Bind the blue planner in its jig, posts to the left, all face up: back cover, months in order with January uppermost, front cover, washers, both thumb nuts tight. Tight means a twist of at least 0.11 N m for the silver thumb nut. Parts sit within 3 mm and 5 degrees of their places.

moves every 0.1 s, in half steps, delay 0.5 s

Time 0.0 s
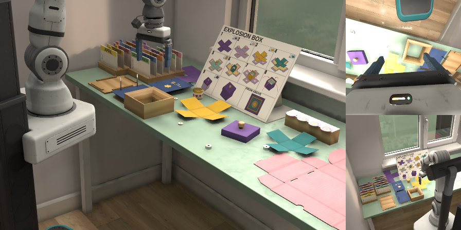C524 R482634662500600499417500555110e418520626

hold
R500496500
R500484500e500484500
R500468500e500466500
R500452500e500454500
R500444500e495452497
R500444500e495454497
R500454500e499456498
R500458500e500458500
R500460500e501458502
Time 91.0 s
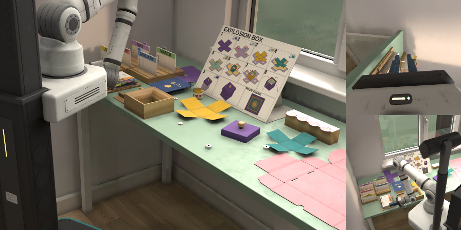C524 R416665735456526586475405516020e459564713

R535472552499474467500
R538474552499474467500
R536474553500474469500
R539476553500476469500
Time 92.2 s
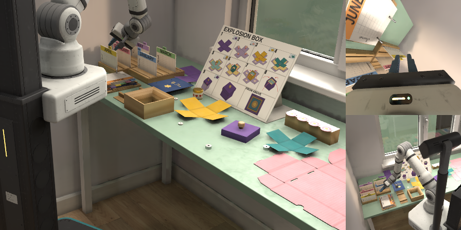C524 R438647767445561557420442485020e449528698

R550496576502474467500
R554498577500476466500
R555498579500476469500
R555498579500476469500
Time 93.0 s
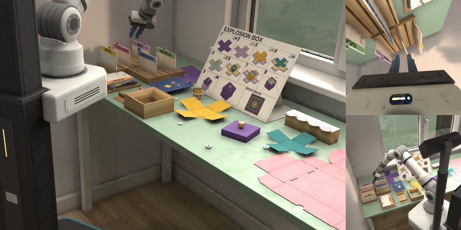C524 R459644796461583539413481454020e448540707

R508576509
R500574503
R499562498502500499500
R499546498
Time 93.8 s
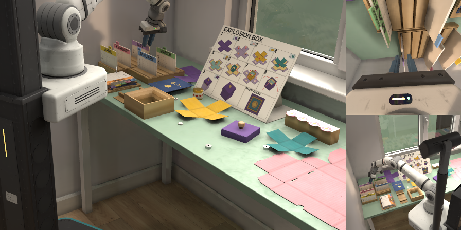C524 R470662812474591533421500439020e450566718

R500500500500500500480
hold
hold
hold
hold
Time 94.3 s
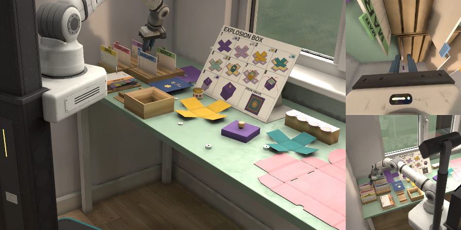C524 R470665812474591534421500439020e451568719

hold
hold
hold
R499484498
R499464498
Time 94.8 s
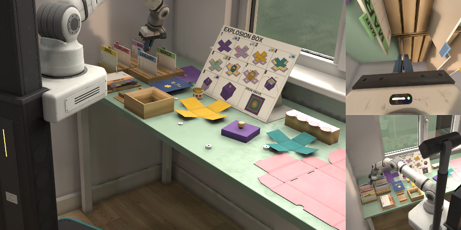C524 R470665812474591534421500439003e451568719

R499432498
R500410500
R500392500
R499388498500502503500
R493392488501506507500
R485408476502512514500
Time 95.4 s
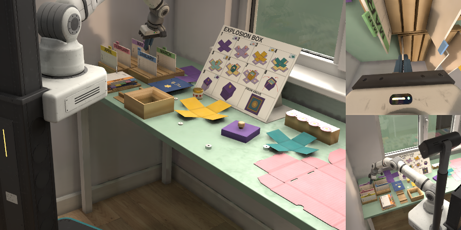C524 R470661812475591534420500439003e450563718

R478442464502520522500
R473474455505526527500
R470492452506528529500
R471494449504528530500
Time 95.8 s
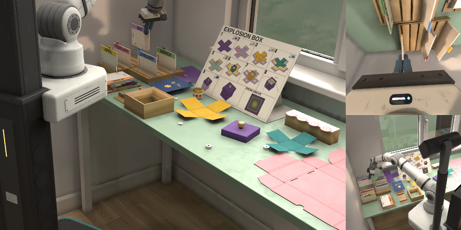C524 R470639812474590534420499440003e448550713

R471496449503526529500
R472498451503526529500
R473498452506528529500
R472498451506528529500
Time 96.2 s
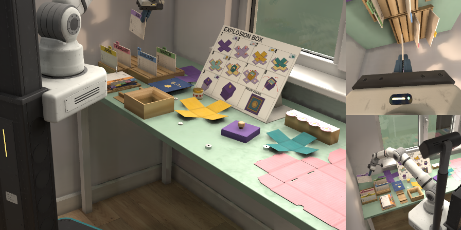C524 R465629804466585541413488453003e448537705

R471500449504526530500
R471502449503526529500
R472504451503528529500
R472508451506528529500
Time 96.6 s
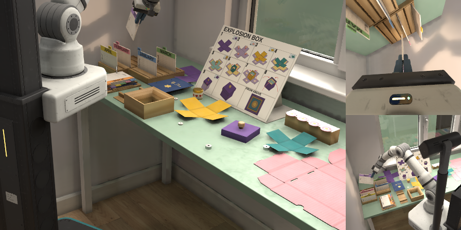C524 R459629794458575551409470470003e447528698

R472510451506526529500
R473514449504526530500
R472518448504526530500
R472522448504528530500
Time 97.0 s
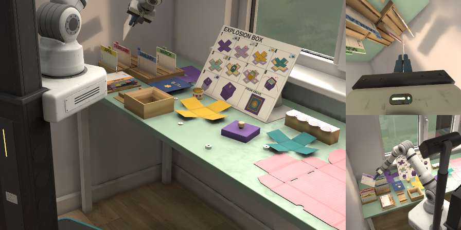C524 R453629784455564562413452486003e447523693

R472526448505528527500
R472532448505526527500
R471538446504526530500
R472544445504526530500
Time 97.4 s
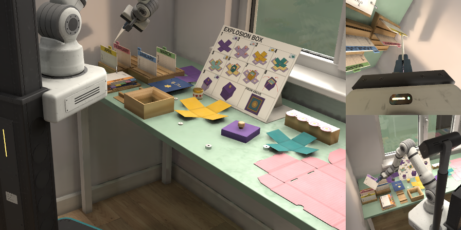C524 R447631773456552573424435501003e448521691

R472548445506526529500
R471552443506528529500
R471554443504528530500
R472556445503526529500
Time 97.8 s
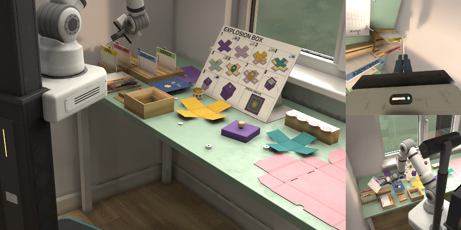C524 R441637762462541583440421512003e450525693

R475560448503524526500
R479562455505520522500
R485554473503512513500
R493542488501506507500
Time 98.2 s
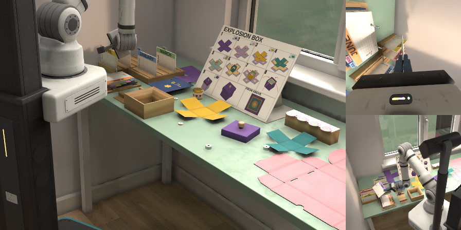C524 R436647751471531591462409519003e455539702

R497522497
R500508500500500500500
hold
hold
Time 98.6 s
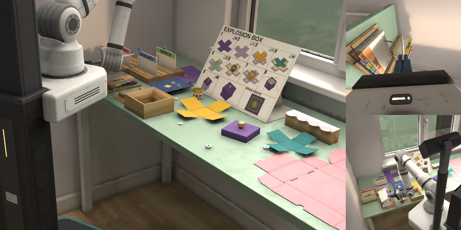C524 R431659741481524595482404521003e458560712

R502504499
R503510500499500498500
R503514500
R500516500
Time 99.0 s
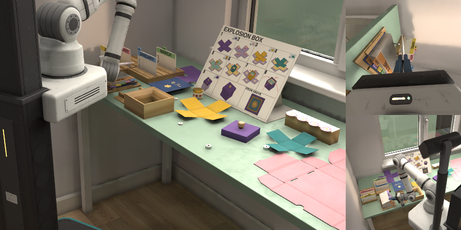C524 R431663741482524595483404521003e458563714

R500522500
R500526500
R500526500
R502524499
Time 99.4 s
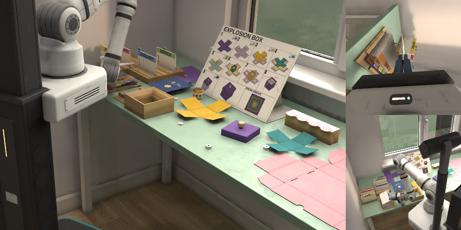C524 R431665741482525595483404522003e458565714

R502514499
hold
hold
R500500500500500500517
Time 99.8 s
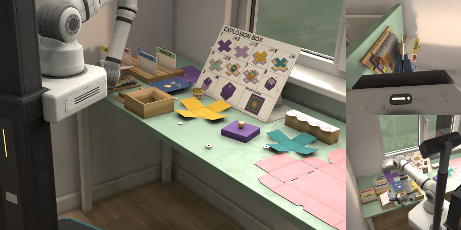C524 R431669741482525595483404522003e459570715

hold
hold
hold
hold
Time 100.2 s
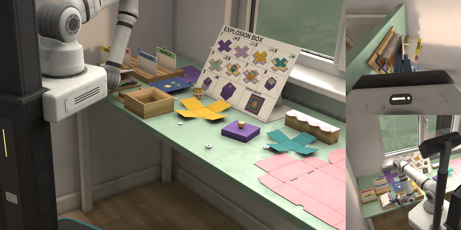C524 R431672741482524595483404521003e460572715

hold
R491500495500496500500
R477498491500488500500
R456498482500478500500
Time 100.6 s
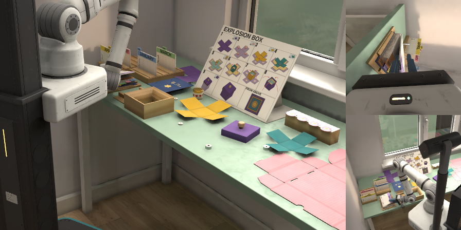C524 R431672741482524595483404521020e460572715

R443496475500470500500
R437482471500468500500
R444460476500470497500
R465440493500472490500
R490432513499476480500
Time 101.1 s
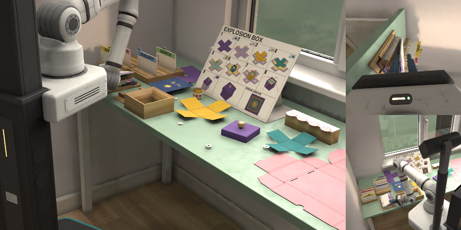C524 R427672739475524594481404520020e460573715

R506442526500476474500
R510458531499474470500
R512470534500474469500
R514474535500474469500
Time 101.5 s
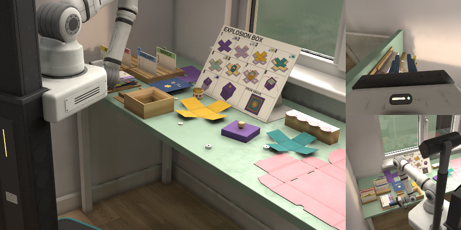C524 R416665735456526586474405516020e459564713

R512476534500474469500
R512474534500476469500
R514476535500476469500
R514476535497474468500
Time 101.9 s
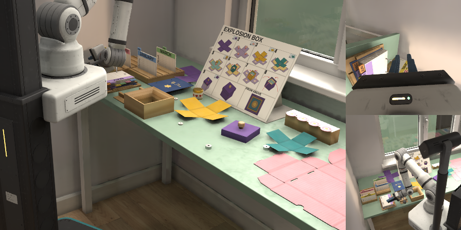C524 R418655740448536578453412509020e454543706

R515478537497474468500
R515480537500476469500
R516484538500476469500
R516486541500474469500
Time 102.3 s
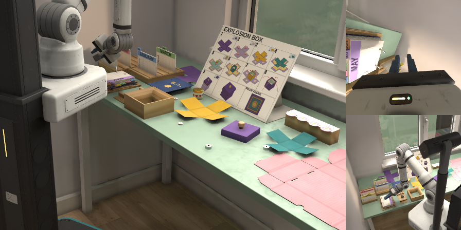C524 R420650747445548568434425499020e448531700

R516486544499474467500
R519488544499476467500
R518490547500476469500
R520492549500474469500
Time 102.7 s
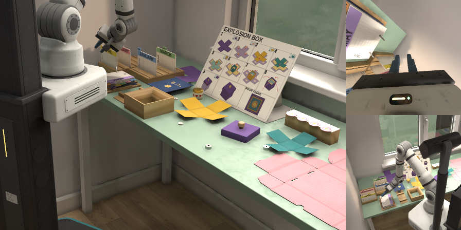C524 R423647755445561558420442486020e442523696

R518496550500474469500
R519498552500476469500
R519498552500476469500
R522498552499476467500
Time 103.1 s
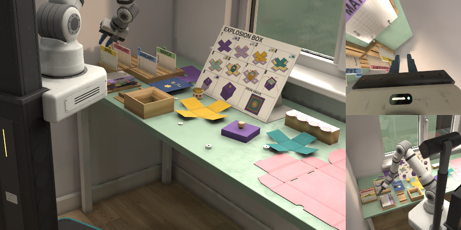C524 R427644764451573548413461471020e438521695

R522506552500476469500
R521518550501476470500
R514542535499482477500
R508562522498490486500
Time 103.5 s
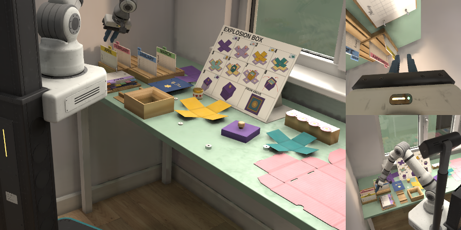C524 R431644775461583540413481454020e434522698

R504574507
R501574502
R500562497
R499546498
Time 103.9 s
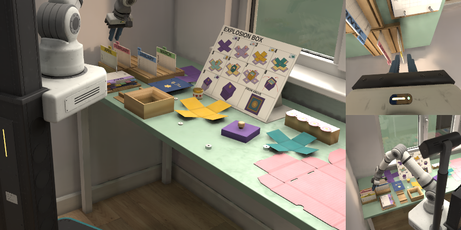C524 R435648785472590534420498441020e432528704

R500524500
hold
hold
hold
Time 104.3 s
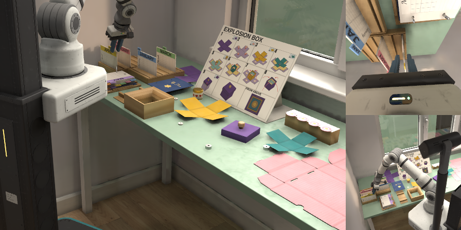C524 R435662786474591533420499439020e434537711

hold
R500500497500500500480
hold
R500498500
hold
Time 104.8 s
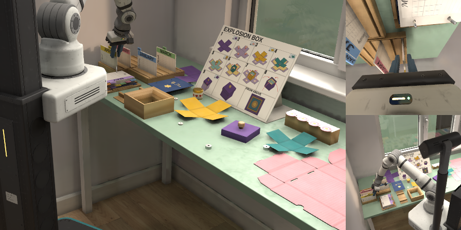C524 R435665786474591533420499440020e434539712

hold
hold
hold
hold
R500484500
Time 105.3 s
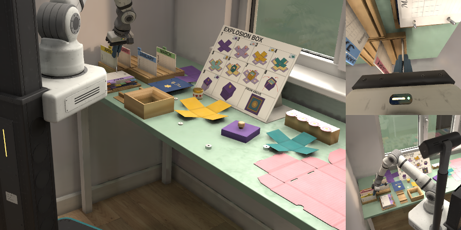C524 R435665786474591533420499440003e434539712

R500464500
R500436500
R500412500
R500394500
R499388498501500502500
R496396493502506509500
R497412484503514516500
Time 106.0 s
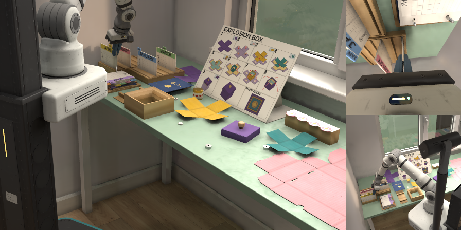C524 R435661786474591533420500440003e433535709

R496442477502520522500
R494470471503524526500
R493490470506528529500
R494496468506528529500
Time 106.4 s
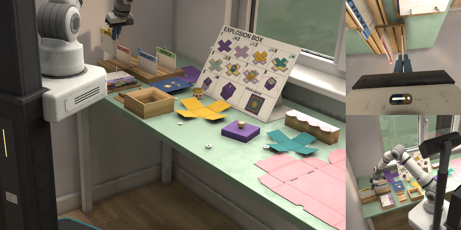C524 R435639785474590534420499440003e431522700

R496496470506526529500
R496498470503526529500
R496498470503528529500
R496498467506528529500
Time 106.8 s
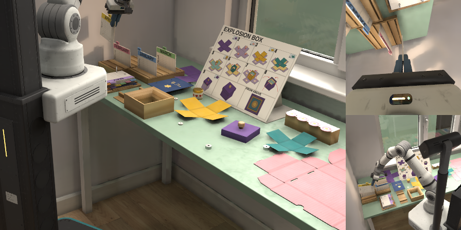C524 R434629780466585540413487453003e432516692

R496500467506526529500
R497502468504526530500
R496504470503526529500
R494508468505528527500
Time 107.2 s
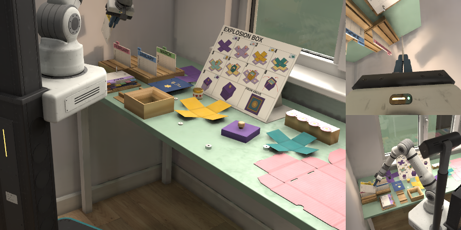C524 R433629774458575551410470470003e435514689

R496512467506528529500
R497514468506526529500
R499518467506526529500
R499522467503526529500
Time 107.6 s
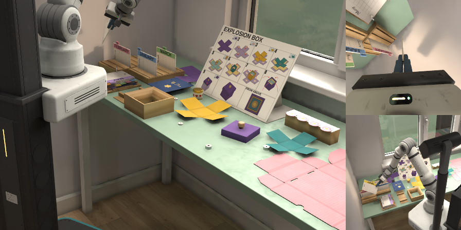C524 R432629768454564562414452486003e437513686

R498528466503528529500
R496532467505528527500
R498538466506528529500
R498542466506526529500
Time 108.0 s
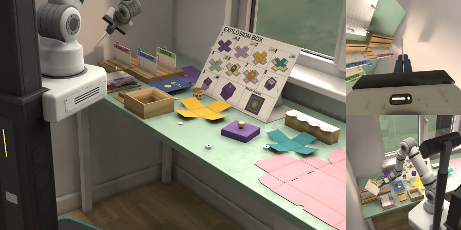C524 R432631761456552573424435500003e441516688

R499548464504526530500
R498550463506526529500
R498554463506528529500
R499556464505526527500
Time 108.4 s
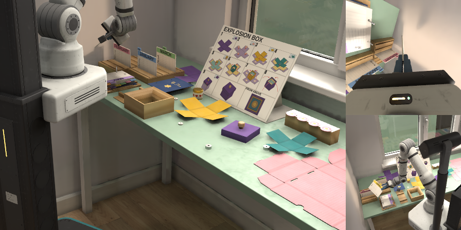C524 R431637754462541583440421512003e447523693

R498560466503524526500
R499562470504520523500
R497554481502514514500
R499542493
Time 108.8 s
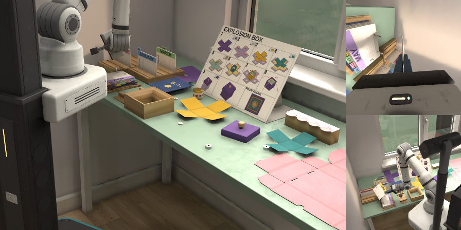C524 R431647747471531590461410518003e454539704

R499522498501502502500
hold
R500500500500500500500
hold
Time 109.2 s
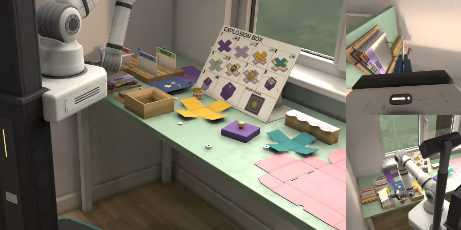C524 R431659741481524595481404521003e458559712

R499500498
R497504497
R495510497
R496512498499498498500
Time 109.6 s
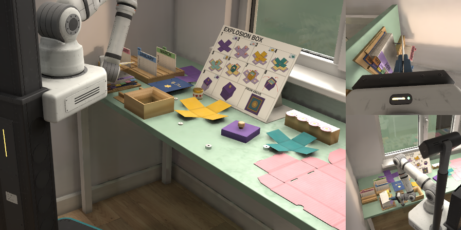C524 R431663740482524595483404521003e458563713

R500514500
R502518499
R500522500
R500524500
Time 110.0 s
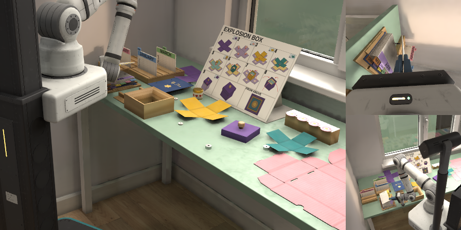C524 R431664740482524595483404521003e458565714

R500522500
R500514500498500501500
hold
hold
